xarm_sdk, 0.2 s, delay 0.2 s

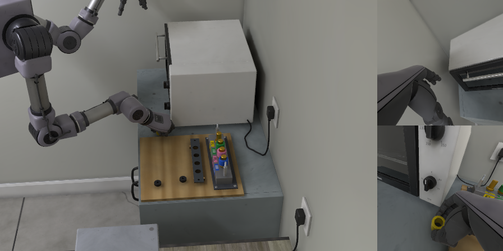R 482 -219 8, 17 38 -91, 91 -42 0, 28, tips 15 25 124, 22 68 126, 5 68 126, -11 40 65, -27 38 59. L 616 192 327, 0 0 -100, -100 0 0, 96, tips 15 12 123, 26 -105 124, 5 -106 125, -16 -106 122, -40 -102 103. Base. Camera -442 -1766 1354, 45 66 -59, 82 -57 0
right.set_servo_cartesian([481.8, -219.3, 7.8, -179.8, -24.7, 64.9])
right.set_gripper_position(248)
right.move_thumb(15.1, 25.2, 124.4)
right.move_index(22.4, 68.2, 125.7)
right.move_middle(5.0, 68.1, 125.6)
right.move_ring(-11.3, 40.3, 65.2)
right.move_little(-27.1, 38.0, 59.1)
left.set_servo_cartesian([616.5, 191.9, 327.5, -180.0, 0.0, -90.0])
left.set_gripper_position(850)
left.move_thumb(15.0, 12.0, 123.1)
left.move_index(25.9, -105.4, 124.4)
left.move_middle(5.0, -106.2, 125.3)
left.move_ring(-16.1, -106.3, 121.7)
left.move_little(-39.7, -102.0, 103.2)
base.move(0.0, 0.0, 0.0)

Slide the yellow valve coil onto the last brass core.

right.set_servo_cartesian([482.1, -225.8, 19.1, -179.8, -24.7, 65.1])
right.set_gripper_position(99)
right.move_thumb(16.1, 37.2, 121.4)
right.move_index(21.4, 61.2, 123.7)
right.move_middle(5.0, 62.0, 123.5)
right.move_ring(-11.4, 40.3, 61.1)
right.move_little(-27.2, 38.0, 54.9)
base.move(-0.1, 0.0, 0.0)
